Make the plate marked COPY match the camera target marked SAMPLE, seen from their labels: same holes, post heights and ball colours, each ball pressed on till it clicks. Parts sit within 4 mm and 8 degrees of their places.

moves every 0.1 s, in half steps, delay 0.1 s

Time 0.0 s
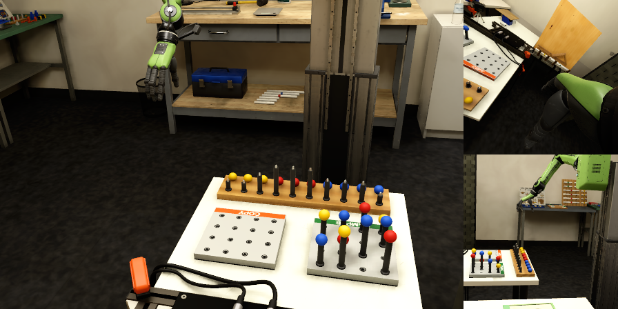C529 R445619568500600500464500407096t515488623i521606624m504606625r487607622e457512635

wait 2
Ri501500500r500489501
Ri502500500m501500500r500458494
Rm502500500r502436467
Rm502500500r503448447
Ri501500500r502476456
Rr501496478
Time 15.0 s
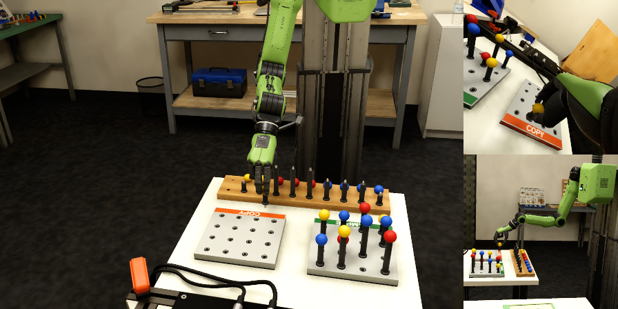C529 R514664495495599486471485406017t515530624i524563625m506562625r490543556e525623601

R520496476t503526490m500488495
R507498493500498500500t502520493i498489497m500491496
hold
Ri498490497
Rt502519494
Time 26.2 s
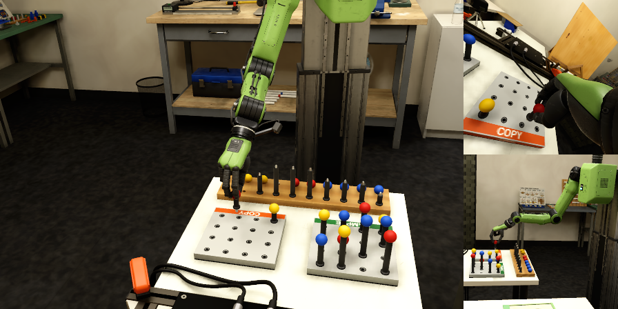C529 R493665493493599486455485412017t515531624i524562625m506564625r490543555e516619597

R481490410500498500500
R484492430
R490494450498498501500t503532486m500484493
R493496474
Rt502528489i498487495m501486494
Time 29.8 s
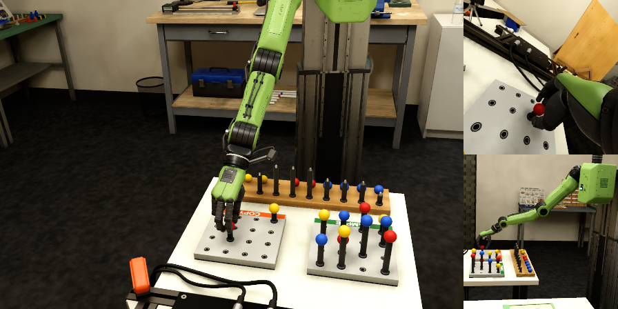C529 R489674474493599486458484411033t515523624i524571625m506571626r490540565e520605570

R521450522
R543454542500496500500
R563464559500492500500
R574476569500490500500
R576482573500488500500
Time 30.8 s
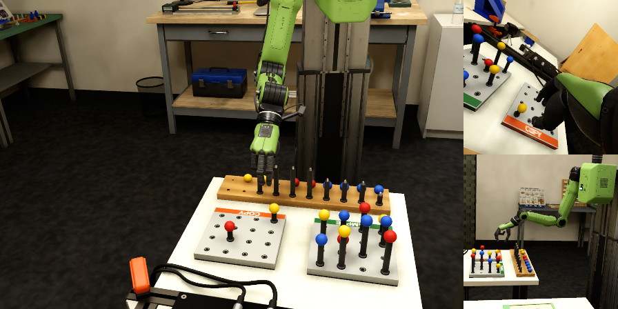C529 R517658501495599485472484405033t515523624i524570625m506571626r490540566e526624605

R579486573502482499500
R579488573502480499500
R580490570500480500500
R574500565500482500500
R564514557502484499500
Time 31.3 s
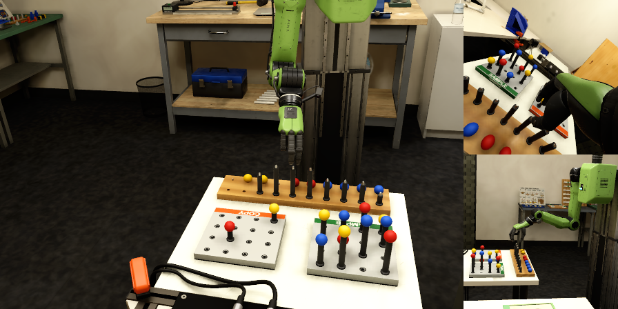C529 R537654521498599484488484402033t515523624i524570625m506571626r490540566e539627624

R544526541502490499500
R525532522500494500500
R511524507
R506510501
hold
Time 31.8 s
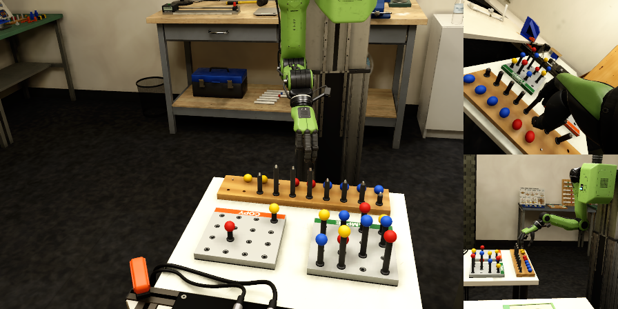C529 R547659530499599484497484401033t515523624i524570625m506571626r490540566e548627634

hold
hold
hold
B500500504
B500500517
B500500535
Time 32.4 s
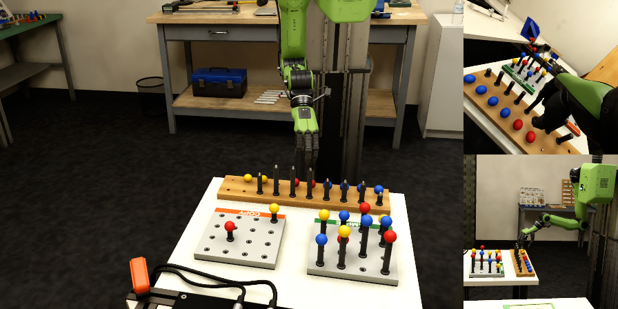C529 R547659530500599484497484401033t515523624i524570625m506571626r490540566e548627634

R502500499 B500500551
B500500562
R502500499500500500500 B500500567
R502500499 B500500566
B500500558
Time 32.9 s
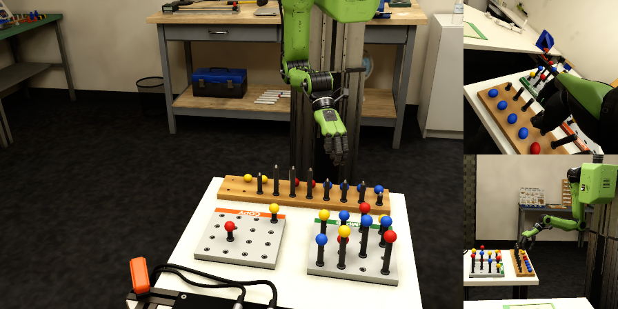C529 R568659524503599484515484402033t515523624i524570625m506571626r490540566e550627626

B500500546
B500500530
R498500500
R496500501
hold
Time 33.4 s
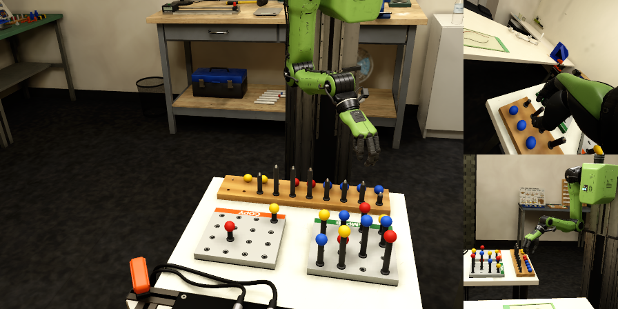C529 R584659522505599485529484406033t515523624i524570625m506571626r490540566e552627620

hold
hold
R500504500
R500526502
R500552502
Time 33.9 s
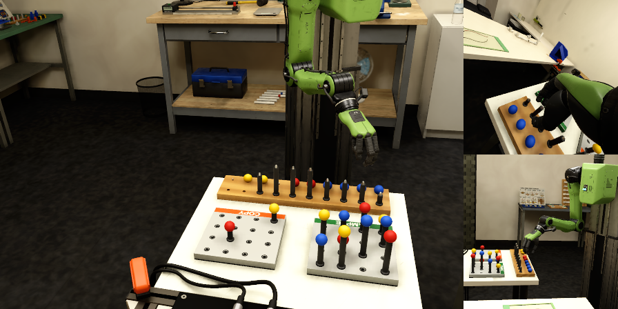C529 R584660522505599485529484406033t515523624i524570625m506571626r490540566e551627621

R502576501
R502588500
R500578500
R498556500500500500500
R498528500
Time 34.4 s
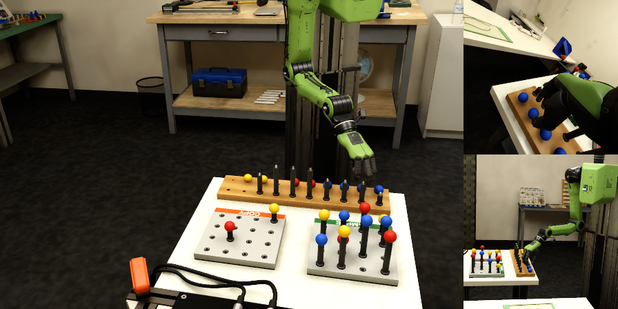C529 R584678522504599485529484406033t515523624i524570625m506571626r490540566e551627621

R500508500
R500500500
hold
Rt500503501i500496500m500495500
Rt500510501i500490500
Rt500510500i500495500m500494500
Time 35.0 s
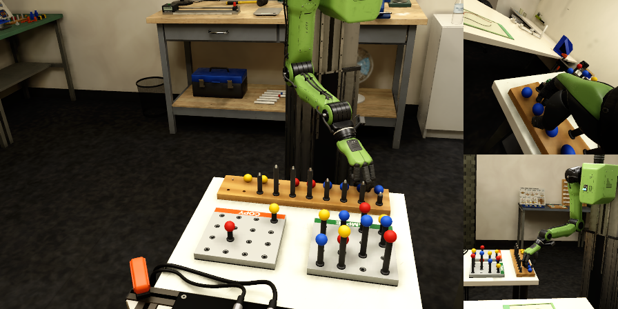C529 R584682522504599485529484406030t515524624i524569625m506569626r490540566e551627621

Rt500506500i500495500m501494500
Rt500500499i500500499m501494500
Rt501515495i499491497m500494497r500500499
Rt503526491i498487496m499490495r500500497
Rt503528490i498486496m499490494
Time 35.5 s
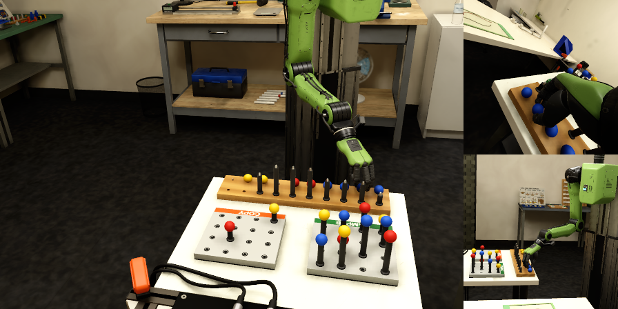C529 R584682522504599485529484406019t515530624i524564625m506564626r490540566e551627621

R500498500m499489495r500500497
R500486500i497486495r500500497
R501472498
R503458495t504524491r500500497
R505452488
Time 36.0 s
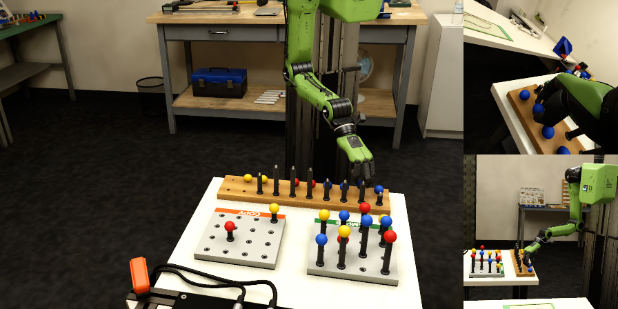C529 R584678522504599485529484406017t514531624i524564625m505564625r490540561e551627621

R514454474t504523492i498487496m500491496r500501497
R521464458500498500500
R528478444500496500500
R529490440t504522492r500501498
R525498449500498500500
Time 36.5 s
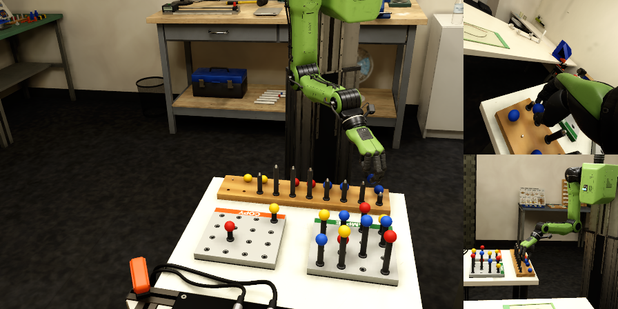C529 R589669512505599485531484406017t514531624i524564625m505563625r490541558e555628613

R518502463500498500500m500492496r500501499
R510502481r500501499
Rt503521493
hold
Rt503522492
R500500500
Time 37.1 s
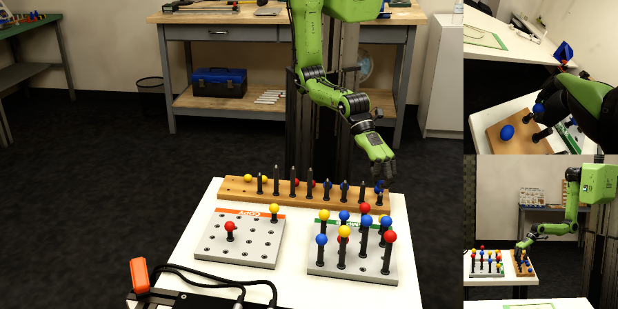C529 R592669506505599485532485406018t515531624i524564625m505564625r490543556e558628605

hold
hold
R502500500
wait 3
R500510502
R500520502
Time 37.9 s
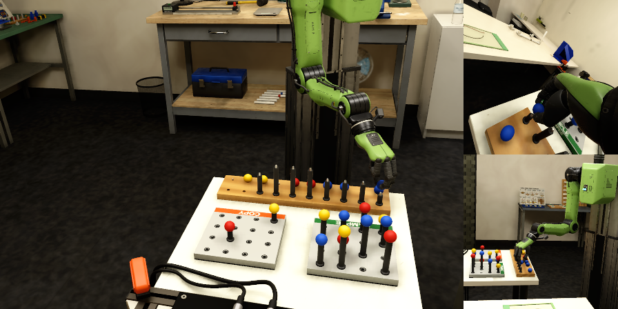C529 R592669506505599485532484406018t514531624i524564625m505564625r490543555e558628605

R502524501
R502522500
R500522500
R496520501
R495522503t504524491i498485495m500490496
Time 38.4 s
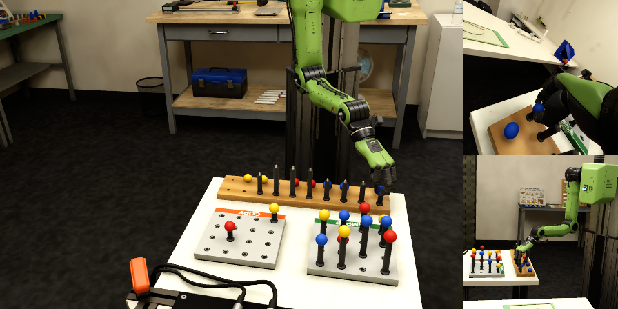C529 R592674506505599485531484406017t514531624i524564625m505564624r490543555e558628605

R494528501t505528489i498483494m500488495
R494528501t505531486i497481493m500486494
Rt505534485m500485494
R497526503504500501500
Rt505534484m500485493
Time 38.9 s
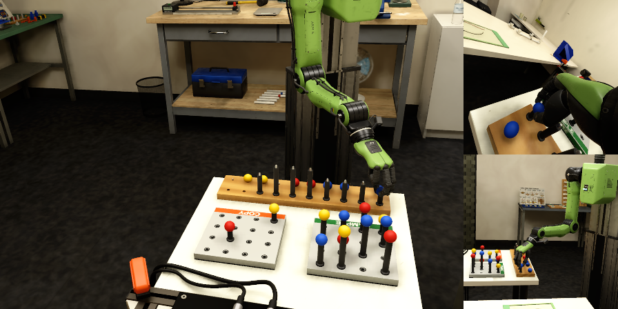C529 R592675506505598484531483407017t515532624i524565625m506563624r490543555e558628604

R497522503
R499508502t504533486m500485494
R500490502
R502470500502498501500
R500450498t504528488i497484495m499487494
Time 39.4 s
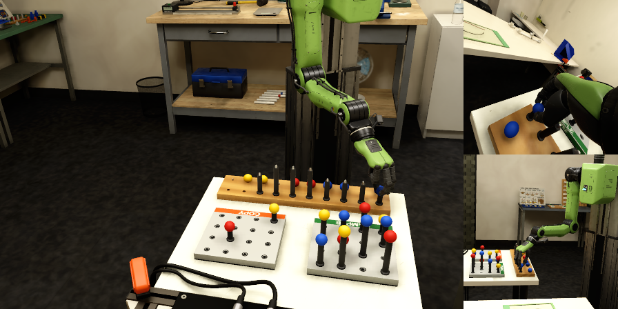C529 R592674506505599485531485406017t514532624i524564625m507564625r490543555e558628605

R486440495500504500500t504520493i498489497m499491496r500501500
R468442487500508500500t504517494i498490497m499492496
R440458473500516500500t503516495i498490497m500492497
R417476462500524500500m500493497
R401486462500528500500t503519494i498489497m500492497
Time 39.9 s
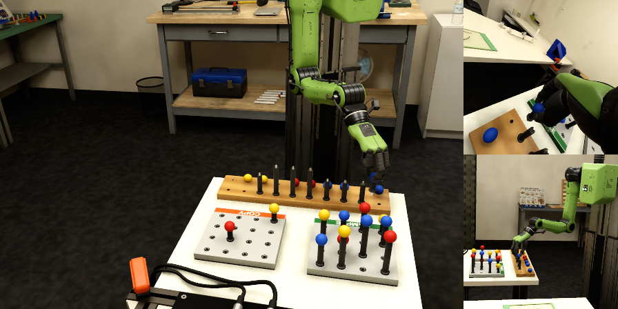C529 R583661502504599485523484404018t514531624i524565626m506564625r490544555e553628602

R394492467500530500500t503520493m500491497
R388494479500530502500t503521492i498488496
R386494488500530502500m500491496
R384494496500532500500t503521493
R385494500500532500500
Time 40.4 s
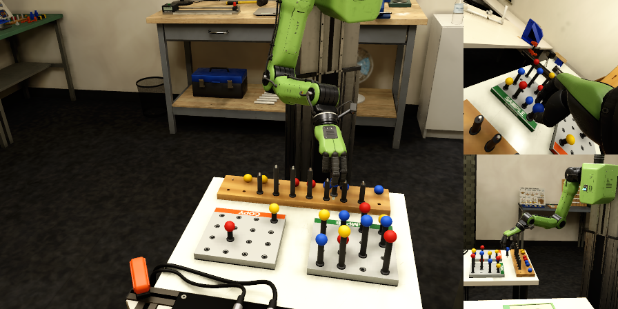C529 R555658496500599485497485401017t514532624i524564626m506564625r490544555e532624596

R386494504500532502500t504522492
R386494504500532502500
R385494502500536500500
R389494501500536500500
R408494501500530502500
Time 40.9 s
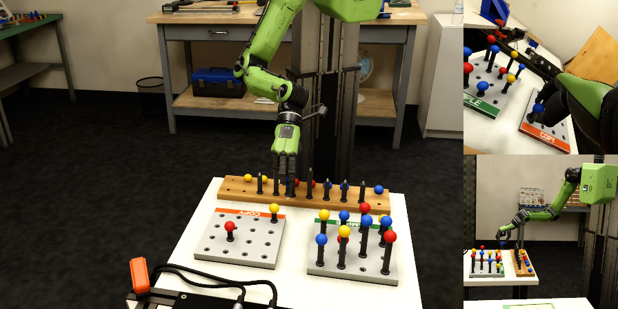C529 R525657497495599486467485407017t514531624i524564625m506564625r490544555e509615596

R431494502500524502500
R441494502500524500500
R441496502500524500500
R429506502500528502500
R420518502500528502500
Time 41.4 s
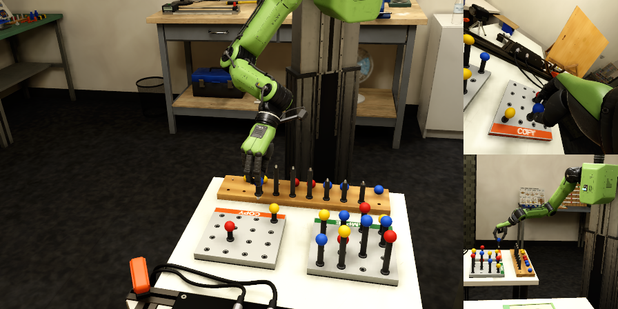C529 R507657497492599487446484417017t514531624i524564625m506564625r490544555e499607594

R437528503
R464532502500500500500
R486522501t504524491i498487496m500490496
R496508501
hold
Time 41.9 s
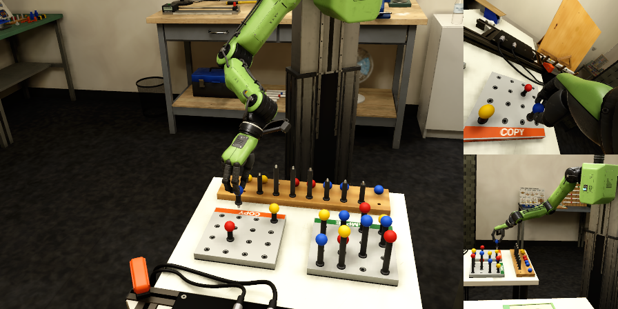C529 R495663497490599488439485422017t514531624i525564625m506564625r490544555e497605594

hold
R499512496500494500500
R498524492500490500500
R500530492500488500500
R501528496500488500500
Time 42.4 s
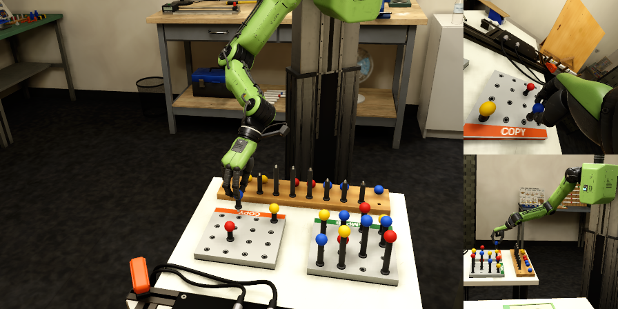C529 R495667496491599488443485419017t515532624i525564625m506564625r490544555e498606594

R500526500500490500500
R499524502500492500500
R499522504500492500500
R501520504500492500500
R501514504
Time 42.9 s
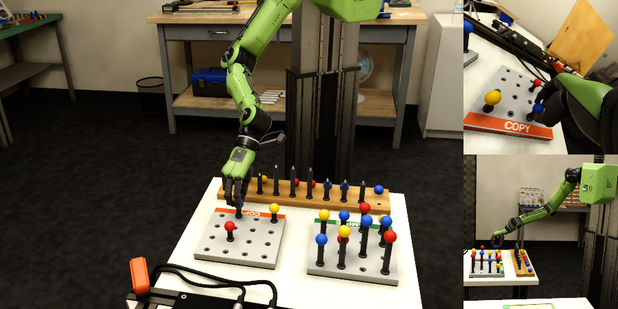C529 R495673497492599487450485415017t515532624i525564625m506564625r490544555e500608594

hold
R500504502500500500500t505526490i497486496m499489495
Rt505529488i496485495m499487494
Rt504523492i497488497m500490496
Rt501508498i499496499m500497499
Rt500499500i501500500m501501500
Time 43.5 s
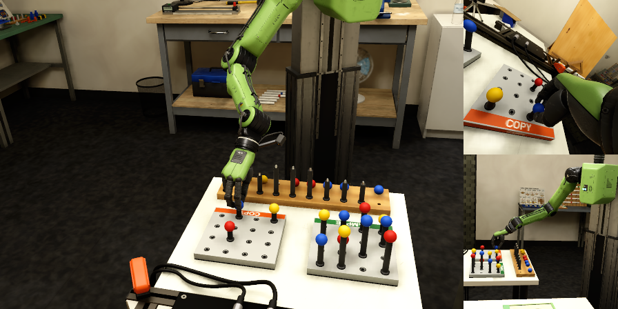C529 R495674497492599486451484414017t515532624i524564626m506564625r490544555e500608595

Rt500498500i501502500m500502500
Rt500497500i500503500m500503500
Rt500496500i500504500m500504500
R500502500500500500500t500493500i499505499m500507500r500498504
Rt501495500i499503499m500504500r500499505
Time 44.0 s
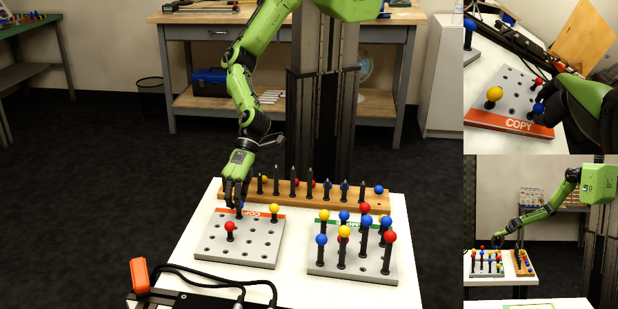C529 R495675497492599487451485414025t514528624i525568626m506567625r490544555e500608595

Ri499501500m500501501r500497507
Rr500498506
R500496500m500499500
R500484500500504500500r500500503
R502466501500510500500r500500502
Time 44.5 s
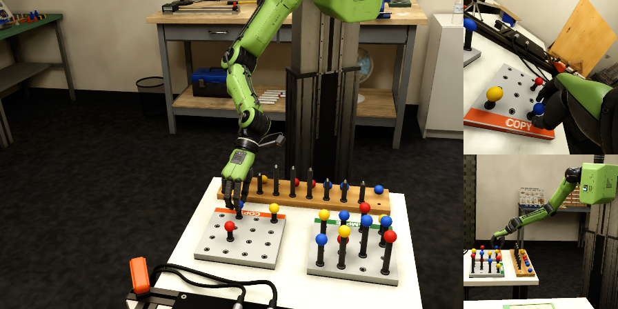C529 R495675497492599486451484414032t515523624i524571626m506571626r490540564e500608595

R507442504500518500500
R516428508500522500500
R536430520
R553444533500500500500
R558468538500486500500
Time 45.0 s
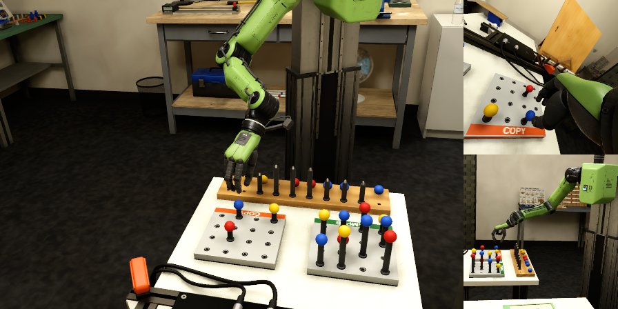C529 R499660499491599487441484421032t515523624i524570626m506571625r490540566e496604595

R553486535500478500500
R551498531502474500500
R550500529502474500500
R551502531500474500500
R551500533500472500500
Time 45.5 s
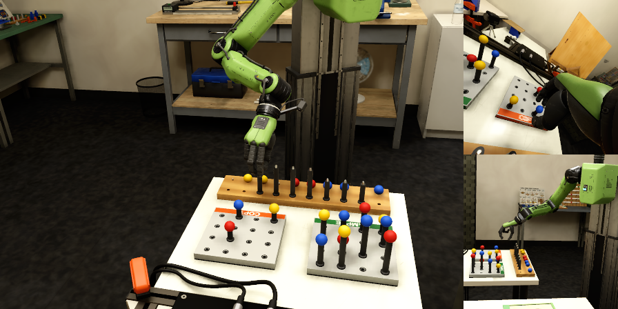C529 R512655508493599486456484412032t515523624i524570626m506571625r490540566e493603603

R551500533500472500500
R551502531500474500500
R551502531500476500500
R551502533500478500500
R551502533500478498500
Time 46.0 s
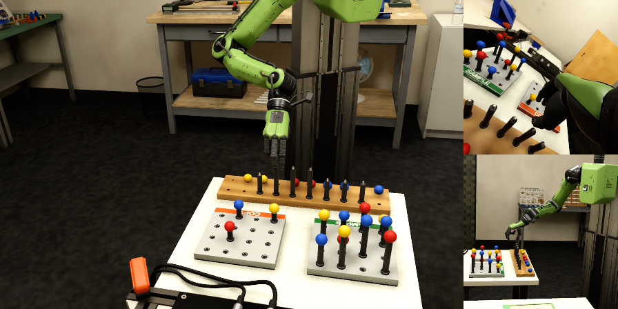C529 R525655516496599485478484404032t515523624i524570626m506571625r490540566e493603610

R553500535500478498500
R568500546500476500500
R582500553500472500500
R573500549500476500500
R554500539500484500500
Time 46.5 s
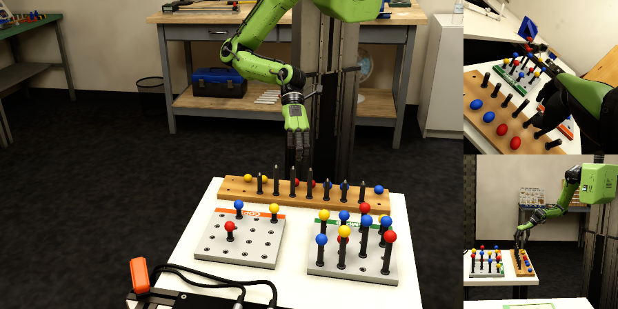C529 R542655526500599485500485401032t515523624i524570626m506571625r490540566e501609620

R530502522500492500500
hold
hold
hold
R500500502500500500500
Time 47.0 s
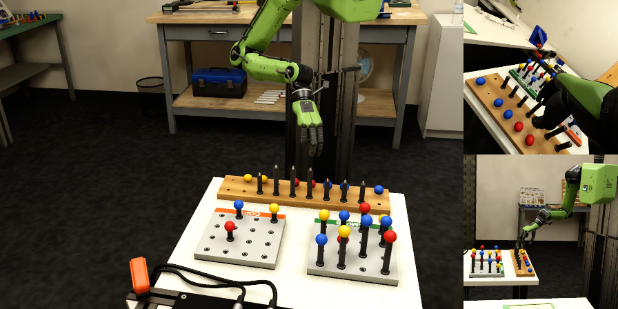C529 R549655531501599485508485402032t515523624i524570626m506571625r490540566e507612625

hold
R500500502
hold
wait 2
R500520500500498500500
R500542500500496500500
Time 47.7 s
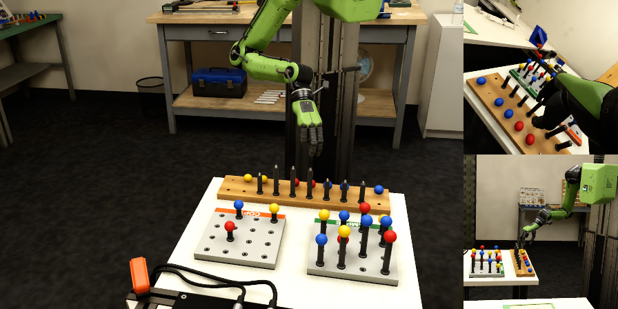C529 R549655531501599485508485402032t515523624i524570626m506571625r490540566e507612626

R502564500500494500500
R502578500
R500584500500496500500
R500578500500496500500
R500560500
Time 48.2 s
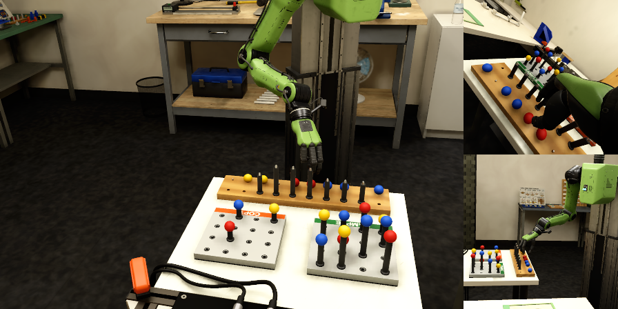C529 R549672531502599485512485402032t515523624i524570626m506571625r490540566e514616628

R500542500
R500522502
hold
R500500500
hold
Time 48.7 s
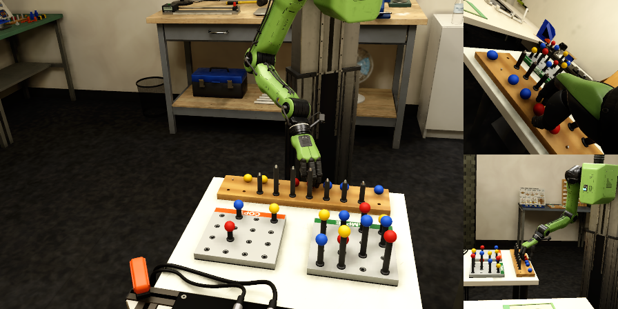C529 R549682531502599485513485402032t515523624i524570626m506571625r490540566e518618628

hold
hold
hold
R500498498
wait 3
Rt500508500i500494500m500492500
Rt500510500m500490500
Rt500504500i500494500m500495500
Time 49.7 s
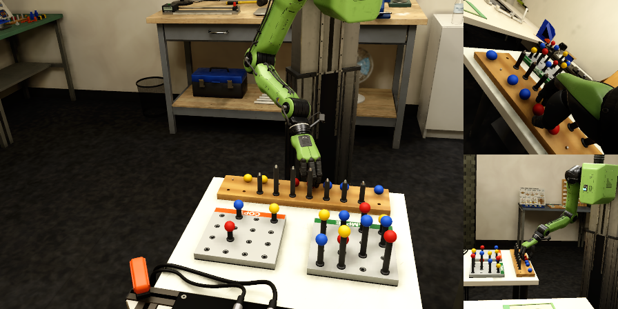C529 R549681531502599485513485402026t515526624i524568626m506567625r490540566e518618628

Ri500496500
Rt501513496i499493498m500494497r500500499
Rt503527490i498487496m499488495r500500497
Rt503529489i498487495m499487494
Rt503525491r500500497
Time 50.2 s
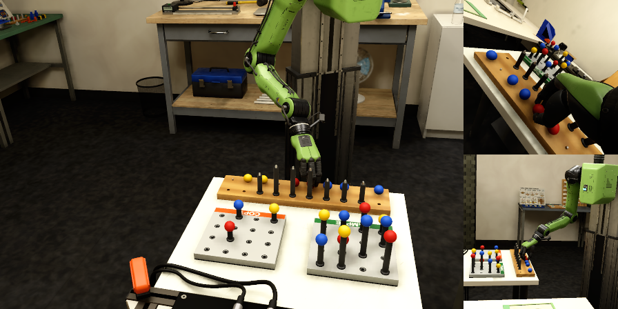C529 R549681531502599485513485402017t515531624i524563625m506563625r490540564e518618628

R500494500m500487495r500500497
R500480500
R500460500r500500497
R502438500500502500500
R506426490500504500500t503523491i497489496m500489495r500501497
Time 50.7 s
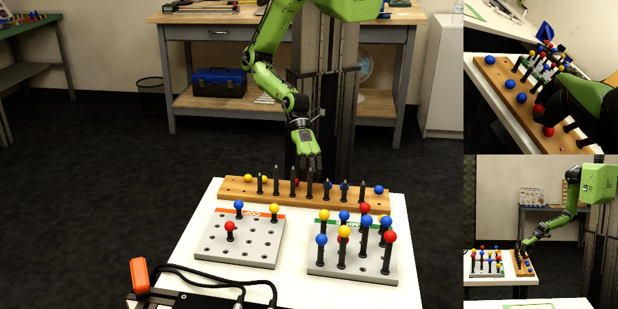C529 R549676531502599485513485402017t515531624i524562625m506563625r490540560e516617628

R511424477500506500500t503522492
R521440458500508500500i498490497m500490496r500501498
R531464439500508500500t502521493r500501498
R534484434
R530498444
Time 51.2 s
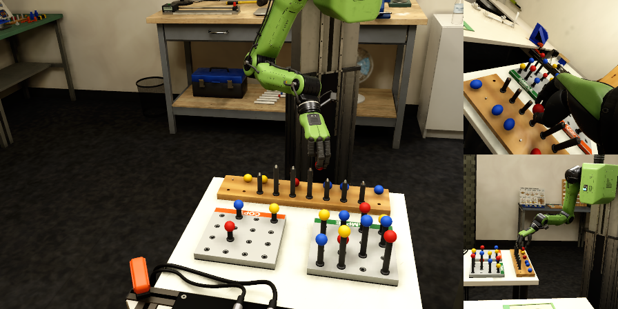C529 R554661521501599484507484401017t515531624i524563625m506563625r490542556e518619621

R518504463
R507502484t502520494r500501500
hold
Ri498490497
R500500500t502519493i498491497m499491496
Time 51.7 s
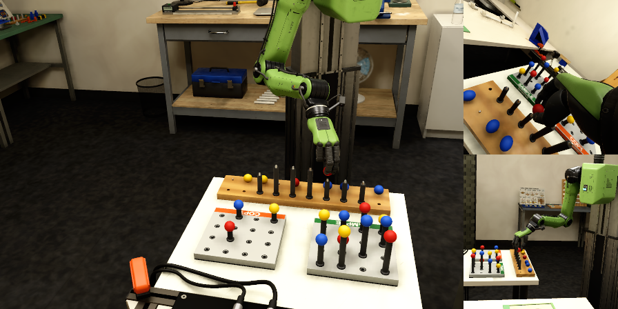C529 R557661515501599485507485401017t515531624i524563625m506563625r490543556e525623614

R500506500t502518494
R500514500t502517494
R499522502t502518494
R500524502500498500500t502519494
R500522500t502520493i498490497
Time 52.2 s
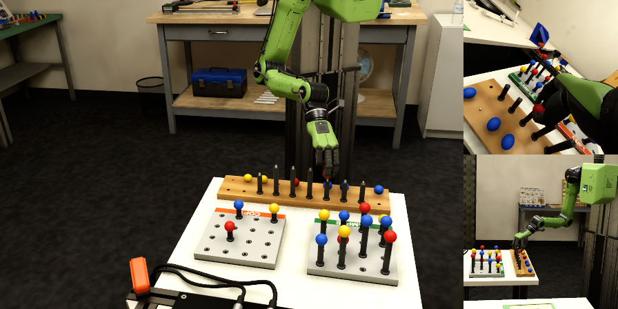C529 R557665515501599485507485401017t515531624i524563625m505563625r490543556e526623614

R498520500m500490496
R496520501
R495526503t502524491i498488496m500489495
R494528501t503528489i498485495m500486494
Rt503531486i498483493m500484493
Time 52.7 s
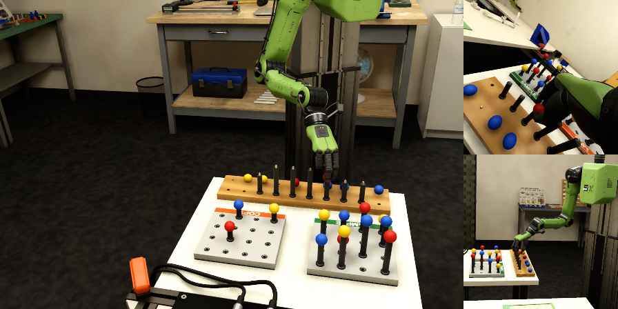C529 R557667515502599483508483402017t515532624i523564625m505563625r490543556e526623615

R495524503504500501500t504533485i498482493m500483493
hold
Rt504533484i497481493m500483492
R496516501
R498498500504502501500t503532486i496482494m499483493
R500478500t503531486i496483494m499484493
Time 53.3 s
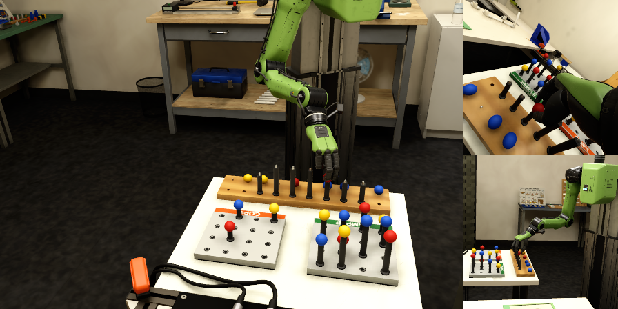C529 R557667515501599483508483402016t516532623i526563625m507563625r490543556e526623615

R501458498502504500500t503530487i496484494
R493444497500508500500t502523491i497488496m500488495r500501499
R478442493500512500500t502517494i497491497m500491496
R455452482500518500500t502516495m500492497
R425470468500528500500i498492498
